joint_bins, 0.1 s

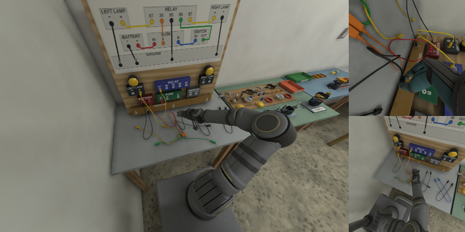R joints 77 47 67 124 10 -7 -122, 535 -60 70, 62 -33 -71, 47 88 -1, 2, tips 12 28 105, 13 47 106, 6 37 53. Torso joints 518. Base. Head -15 48. Camera 16 138 669, 65 -17 -74, -26 -97 0

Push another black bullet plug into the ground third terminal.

122 137 126 116 121 143 123 2 128 128 128 128 128 128 128 128 128 128 128 128 128 128 128
